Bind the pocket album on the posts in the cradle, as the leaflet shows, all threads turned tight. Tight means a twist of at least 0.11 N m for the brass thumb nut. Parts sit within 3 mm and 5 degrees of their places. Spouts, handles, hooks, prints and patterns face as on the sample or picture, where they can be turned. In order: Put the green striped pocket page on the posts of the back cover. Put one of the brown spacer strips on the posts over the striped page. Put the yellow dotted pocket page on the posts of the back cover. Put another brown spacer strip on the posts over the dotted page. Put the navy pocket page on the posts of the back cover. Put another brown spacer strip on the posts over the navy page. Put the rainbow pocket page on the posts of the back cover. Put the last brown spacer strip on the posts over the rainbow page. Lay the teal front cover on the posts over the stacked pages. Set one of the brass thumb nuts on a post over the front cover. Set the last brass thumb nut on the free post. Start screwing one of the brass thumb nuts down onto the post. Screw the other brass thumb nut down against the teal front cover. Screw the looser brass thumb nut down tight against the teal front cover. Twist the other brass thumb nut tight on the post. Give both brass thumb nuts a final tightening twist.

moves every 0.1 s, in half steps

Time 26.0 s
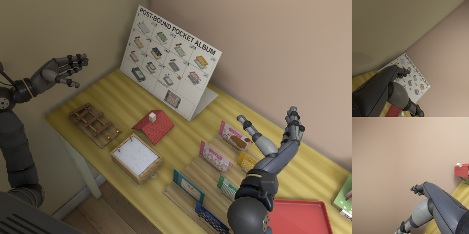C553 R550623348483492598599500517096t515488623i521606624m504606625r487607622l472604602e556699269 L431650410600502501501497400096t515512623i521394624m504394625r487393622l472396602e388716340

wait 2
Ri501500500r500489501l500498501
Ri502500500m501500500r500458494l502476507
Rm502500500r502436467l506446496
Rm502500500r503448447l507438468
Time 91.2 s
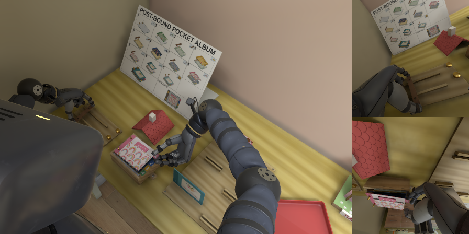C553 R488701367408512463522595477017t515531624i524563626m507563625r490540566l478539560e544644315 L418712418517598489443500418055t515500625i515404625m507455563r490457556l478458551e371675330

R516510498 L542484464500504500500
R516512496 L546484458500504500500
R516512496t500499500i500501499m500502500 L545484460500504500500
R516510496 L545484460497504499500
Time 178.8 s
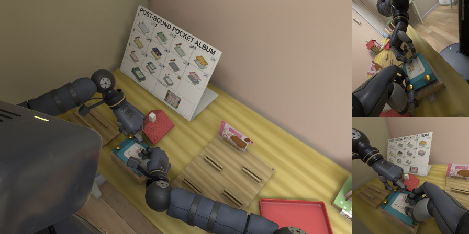C553 R475701364441571539555499584008t515535624i523558626m507558625r490540566l479539560e561659288 L465706387499600500416499554012t519472606i517434608m507456568r491460559l478460553e381659362

L498500501500406500500t499500500m499500506r500500504l501502504
Rm499503501 L498502501499406498500t499500500r500500502l501501503
L500500500499406498500r500500502
L500500500500412500500r500500502e484530450
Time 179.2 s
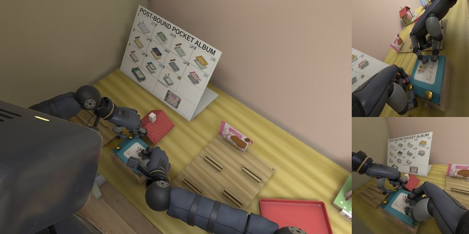C553 R475700364441571539555499584008t515535624i523558626m506559625r490540566l479539560e561659288 L465706387499600499401499487011t518472606i517434608m506456573r490460563l479461557e370661352

L502500499500444500500m500500501r500500502l500500502
L502500499500478500500r500500502
hold
hold
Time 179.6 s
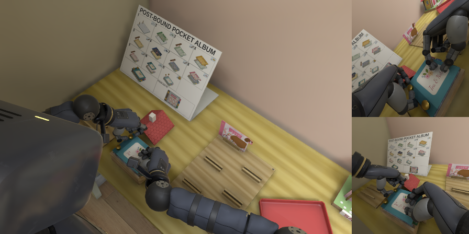C553 R475701364441571539555499584008t515535624i523558626m506559625r490540566l479539560e560659288 L465705387500600499407500462011t517472606i517434608m506457574r490460566l479462559e370664347

Rm500502501
L500502500
hold
Rm500501502 L500504500
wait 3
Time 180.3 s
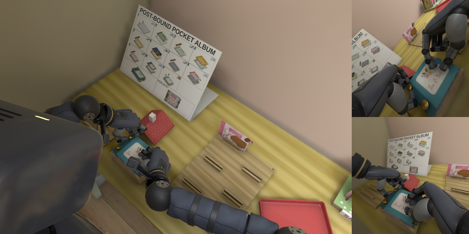C553 R475700364441571539555499584008t515535624i523558626m506558625r490540566l479539560e560659288 L465706387500600499407500462011t517472606i517434608m506457574r490460566l479462559e370665347

Lt500496500i500504500
Lt500495500i501505500
hold
Li501505500
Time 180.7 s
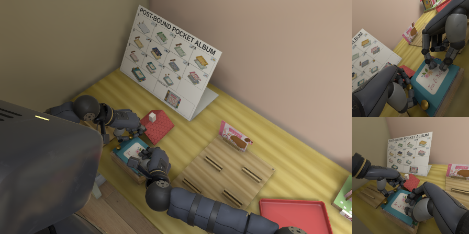C553 R475700364441571539555499584008t515535624i523558626m506558625r490540566l479539560e560659288 L465706387500600499407500462005t517468607i518438608m506457574r490460566l479462559e370665347

Lt500503500i500505500
Rm500503501 Li500502500
Lt501494496i501507496m500500499r500500499l500499499
Lt502484492i503514491m500500497r500500497l501499498
Lt502478488i504519486l501499497
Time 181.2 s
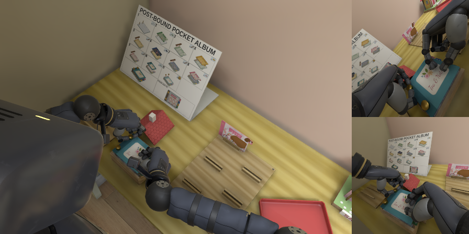C553 R475701364441571539555499584008t515535624i523558626m507558625r490540566l479539560e560659288 L465706387500600499407500462004t518468606i518441608m506457573r490460565l479461558e370665347

Lt502481490i504518488m500500497r500500497
Rm499502501 Lt501484492i503516490m500500497r500500497l501500498
Lt501489495i502513493m500500497r500500497l500500498
L501502502500504500500t501490496i502511494m500500497r500500497l500500498
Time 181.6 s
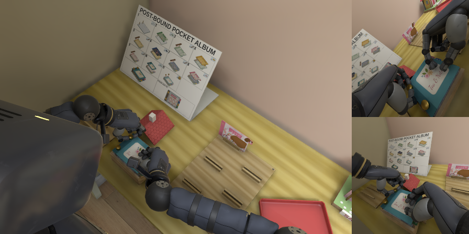C553 R475701364441571539555499584008t515535624i523558626m506559625r490540566l479539560e560659288 L465706387500600499407500462004t518467606i518440608m506456569r490460561l479460556e370665347

L501502502500526500500m500500497r500500497l500500498
L501504502500552500500t501489495i503512493m500500497l500499498
L501504502500578500500t500490495i502512493m500500497r500499497l500499498
L500504500500594500500t500489495m500500497l500499498
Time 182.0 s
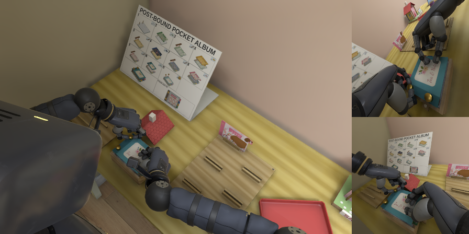C553 R475700364441571539555499584008t515535624i523558626m506559625r490540566l479539560e560659288 L465706387500600500401500488004t518467606i520440608m506456566r491460559l479460553e371660354

L502504499498602501500t501487493i501514491m500499498e554490549
L503504501498604501500t501485492i503516490r499499499l500499499
Rm500501502 L503504501500604500500t501483490i504518488l500499499
L502504499500604500500t502481489i503520487r499498499
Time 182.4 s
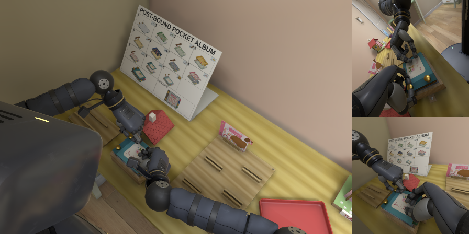C553 R475700364441571539555499584008t515535624i523558626m506559625r490540566l479539560e560659288 L465706387500600500419500559004t518467606i520440608m506456563r490459557l478459551e384657364

L502504499501606502500t502479487i504522485
L502502499501598502500t501483491i504517489
Rm500502501 L501502502498562501500t499494497i501506497r500501500
L501502502t498501500i500499500
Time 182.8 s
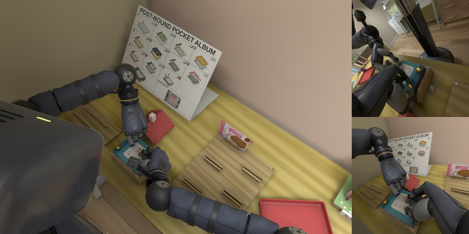C553 R475700364441571539555499584008t515535624i523558626m506558626r490540566l479539560e561659288 L466706386500600500481500598004t520467606i518440608m506455563r490458556l478458551e399654371

L500500500501504502500t498503500i500498500
L500500500501494502500t499504501i500496500
L503500501500460500500t499504500i500496500
L501500502500424500500
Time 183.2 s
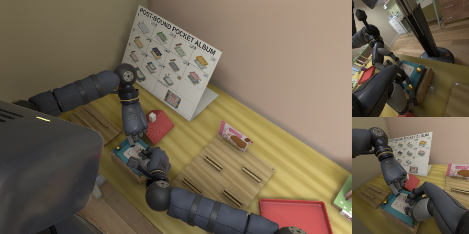C553 R475700364441571539555499584008t515535624i523558626m507558625r490540566l479539560e561659288 L466706386500600500471500596010t518471607i518437608m506455563r490459556l478458551e397655370

L496500501500408500500i500497500m500501505r500502503l500502504
L496500501500406500500m500501507r500501506l500501503
Rm499502501 L499502503500406500500t500499500m500501507r500500505l501502506
L501500502500406500500m500500506r500500503l501500503
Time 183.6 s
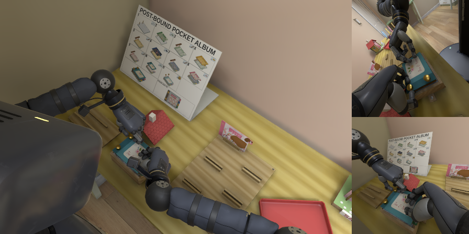C553 R475700364441571539555499584008t515535624i523558626m507558625r490540566l479539560e561659288 L465706387499600500421499562012t518472606i518434608m506457569r490460560l478460554e381658362

L498500501500404500500i499500500r500500502l500500503
L498500501500404500500t499500500r500500502l500500502
L500500500500406500500m500500501r500500502
Rm500502501 L502500499499412498500m500500501r500500502
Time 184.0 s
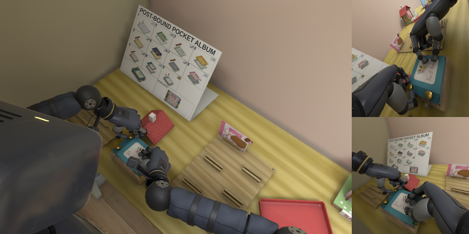C553 R475700364441571539555499584008t515535624i523558626m506559625r490540566l479539560e561659288 L465706387499600499401499487011t517472606i517434608m506457573r490460563l478460558e370660353

L500500500501444497500r500500502l500500501
Lr500500502
hold
Lt500496500i500505500l501501501
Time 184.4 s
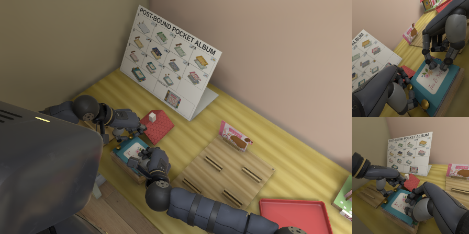C553 R475701364441571539555499584008t515535624i523558626m506559625r490540566l479539560e561659288 L465705387500600500407500463011t517472606i517434608m506457574r490460565l478460559e369663349

Lt500495500i501505500
L500502500i501505500
Li501506500
Lt500503500i500503500
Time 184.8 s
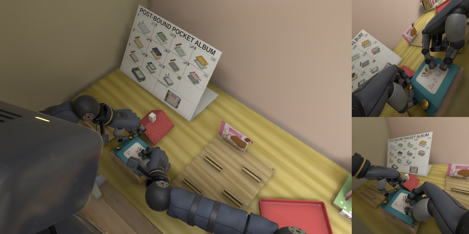C553 R475701364441571539555499584008t515535624i523558626m506559625r490540566l479539560e561659288 L465706387500600500407500463004t517468607i518439609m506457574r490460566l479461560e369663349

Lt501495497i501508496m500500499r500500499l500500499
Lt502486492i503514490m500500497r500500497l500500497
Lt503479488i505519486l501500497
Li504519486m500500497r500500497
Lt502482490i504518488m500500497r500500497l501499497
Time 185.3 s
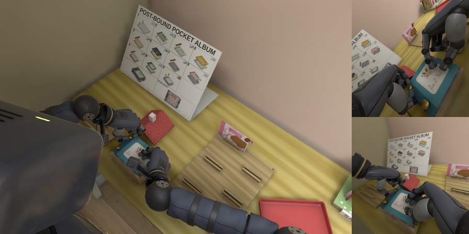C553 R475701364441571539555499584008t515535624i523558626m506559625r490540566l479539560e561659288 L465706387500600500407500463003t518467606i518440608m506457571r490460563l479461557e369663349

L500502500498502501500t501486494i503515492m500500497
L500502500498524501500t500490496i502511494m500500497r500500497
L502504499500552500500m500500497r500499497l500500498
L503506501500578500500t501488494i503514492m500500497l500500498
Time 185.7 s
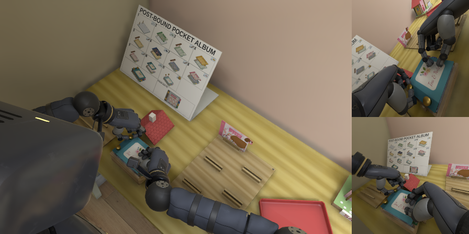C553 R475701364441571539555499584008t515535624i523558626m506559625r490540566l479539560e560659288 L465706387500600499403500475003t518467606i518440608m506457567r490460560l479460554e369660352

L501504502501594502500t501486493i503515491m500500497r500499497l500500498e537482544
Rm500501502 L502504499500602500500t502483491i503517489l500499498
L501504497498604501500t503481490i501519488m500499498r500499498
L502504499498604501500t504479488i503521486
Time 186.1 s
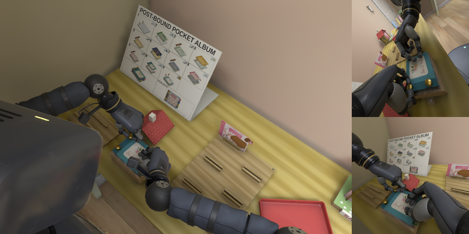C553 R475700364441571539555499584008t515535624i523558626m506558626r490540566l479539560e560659288 L465706387500600500414499551003t517467606i518440608m506456564r490459557l479459552e379657362

L503504501500606500500t503478487i505522485r499498499l500499499
L502504499500606500500m500499499
Rm499502501 L502504499501598502500t502483490i504517489
L503502501499560503500t500494497i501506497r500501500
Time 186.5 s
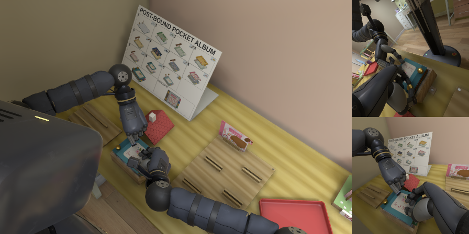C553 R475700364441571539555499583008t515535624i523558626m506558626r490540566l479539560e561659288 L465706386500600501473499596004t519467606i518440608m506455563r490457556l478458551e397654370

L503502501499522503500t500501500i500499500m500501501r501501500l500501501
Lt499503501i500498500
Rm500502501 L500500500500494500500t499504501i499496500
L500500500500460500500t499505500i499495500
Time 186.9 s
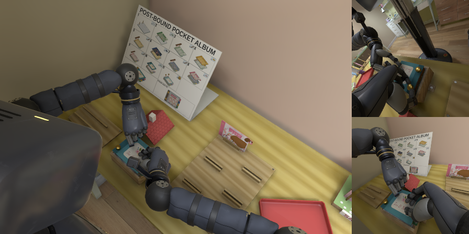C553 R475700364441571539555499584008t515535624i523558626m506558625r490540566l479539560e560659288 L466706386500600500482500598006t519469607i518439608m506456563r491458556l478459551e399653371

L501502502500424500500
L497500503500408500500t500501499i500496500m500500501r500501502l501500501
Rm500503501 L497500503500406500500
L499500503500406500500t500499500i500498500m500500501
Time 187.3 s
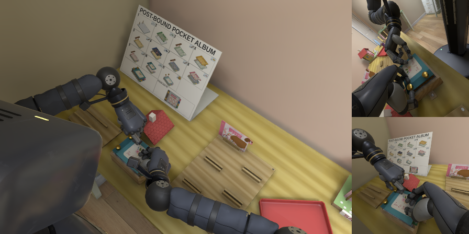C553 R475700364441571539555499584008t515535624i523558626m506558625r490540566l479539560e561659288 L465706387499600500427500568012t518472606i518434608m506456564r491459558l478459552e385657365

L500502500500406500500m500500504r500501502l500500502
L500502500500404500500i500501500
L498500501500404500500m500501504r499500503
Rm499502501 L498500501500406500500l500500502
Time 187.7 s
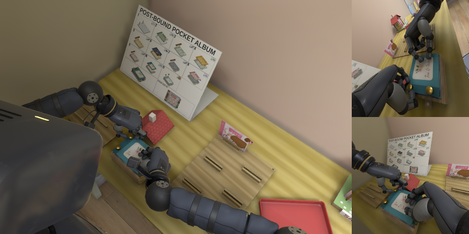C553 R475701364441571539555499584008t515535624i523558626m507559625r490540566l479539560e560659288 L465706387499600499400499504012t518472606i518434608m506456568r491460560l478459554e371658356

L500500500500412500500m500500502r500500502l501501502
L503500501502444499500m500500502r500500502l501501503
Lm500500503r500500502
L501502502500496500500t499500500m500500504r500500502l500501502
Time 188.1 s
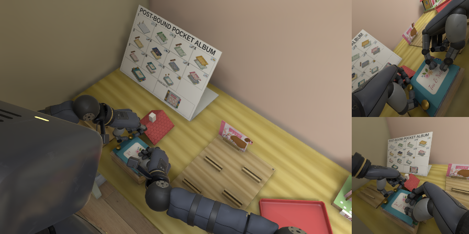C553 R475700364441571539555499584008t515535624i523558626m506559625r490540566l479539560e560659288 L465706387500600500407500463011t518472606i518434608m506457571r490460563l479460557e368662350

Lr500500502l500500502
Lr500500502l500500502
Rm500502502 Lt500496500i500505500m500500501r500500502
Lt500495500
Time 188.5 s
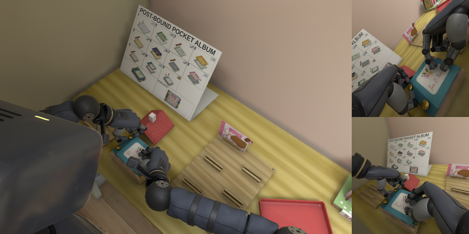C553 R475701364441571539555499584008t515535624i523558626m506559625r490540566l479539560e560659288 L465706387500600500407500462011t517472606i518434608m506457574r490460565l479461559e368662350

L500502500i500506500
Lt500499500i501506500
Lt500503500i501506500
Lt501498498i501504497
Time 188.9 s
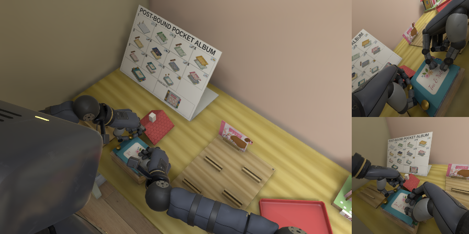C553 R475700364441571539555499584008t515535624i523558626m506558625r490540566l479539560e560659288 L465706387500600500407500462005t517469607i518440609m506457574r490460566l479461559e368662350

Lt501488493i502511492m500500498r500499498l500500498
Lt503479489i504517487m500500497r500500497
Lm500500497l501500497
Lt502481490i504519489m500500497r500500497
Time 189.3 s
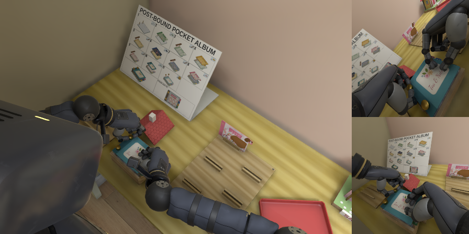C553 R475700364441571539555499584008t515535624i523558626m506558625r490540566l479539560e560659288 L465706387500600500407500462003t518468606i518441608m506457571r490460563l479461557e368662350

L500500500500504500500i504519488m500500497r500500497l501499498
L500502500500526500500t502480489i504520487m500500497l500500498
L500504500498552501500t502480488m500500497r500500497l500500498
L501504502499576503500t503479487i504521485m500500497l500500498
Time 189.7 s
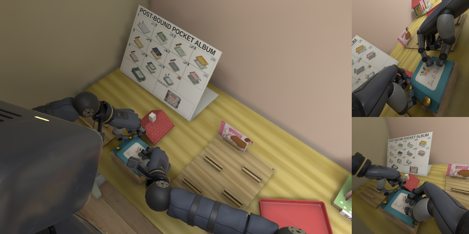C553 R475700364441571539555499584008t515535624i523558626m506558625r490540566l479539560e560659288 L465706387500600500402500481003t517467606i519441608m506457568r490460560l479460555e368659353

L503504501501590502500t503478487m500500497r500499497l500499498
L503504501500598500500m500500497l500499498
L503504501497604499500m500499498l500499498
L503504501498606501500m500499498r499499499
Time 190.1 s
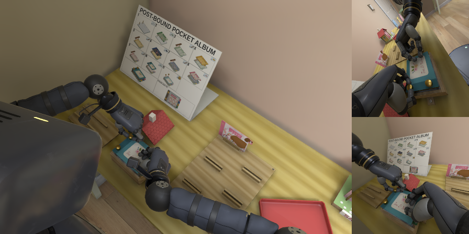C553 R475700364441571539555499584008t515535624i523558626m506559625r490540566l479539560e560659288 L465706387500600500413500550003t517467606i519441608m506456564r491459557l479459552e378655363

L503504501500604500500
L502504499500604500500
L502504499501600502500t503482490i503518488m500499499r500499499l500499499
L503502501501566502500t501493497i501508497m500499500l500499500
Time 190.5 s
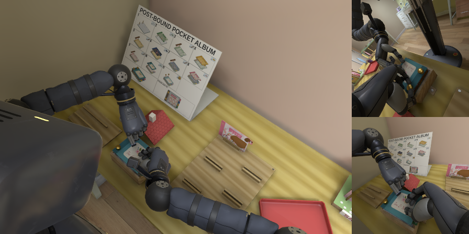C553 R475700364441571539555499584008t515535624i523558626m506559625r490540566l479539560e560659288 L465706386500600500463500593004t517467606i519441608m506456563r490458557l478459551e396653371

L503502501499526503500t500501500i500499500m500500501r500501500l500500501
Lt499502500i500498500m500501501r500501501l500501501
L500500500500496500500t499504501i500496500
L501500502502464499500t499505501i499496500
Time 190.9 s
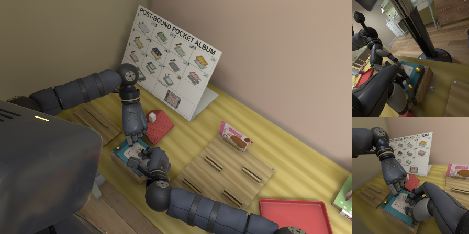C553 R475700364441571539555499584008t515535624i523558626m506558625r490540566l479539560e560659288 L465706386500600500481500598007t517469607i519439608m506456564r490459557l478459552e399652372

Rm500502501 L501500502500428500500t500504500i499495500m500501504r500500503l501501502
L498500501500410500500t501501499m500500506r500501504l501502503
L498500501500404500500i499498500m500500506l501501506
L499500503500404500500m500500506r500499504
